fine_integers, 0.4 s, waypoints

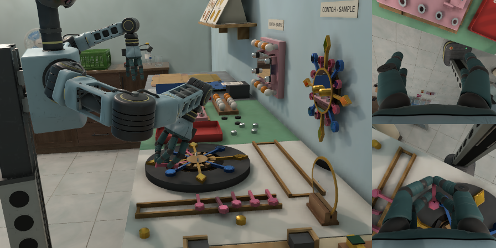R 306 -296 86, -54 -9 -84, -17 99 1, 0, tips 19 -8 131, 19 5 131, -19 10 131, -19 -11 131. L 383 394 227, 0 0 -100, 0 -100 0, 112, tips 19 66 131, 19 -66 131, -19 -66 131, -19 66 131. Base. Camera 53 -1240 488, 31 90 -29, 94 -34 -4
30642,-29609,8610,2227,-25543,556,0,1857,-798,13062,1857,477,13083,-1857,962,13107,-1857,-1057,13134,38286,39427,22699,-31404,20,29,11170,1858,6609,13105,1857,-6612,13102,-1857,-6612,13102,-1857,6611,13103,0,0,0

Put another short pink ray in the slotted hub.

33691,-25260,8719,13111,-22635,3834,0,1857,-518,12919,1857,5,12859,-1857,446,12892,-1857,-441,12916,38258,39474,22691,-31419,18,10,11170,1858,6609,13105,1857,-6612,13102,-1857,-6612,13102,-1857,6611,13103,-1,4,2
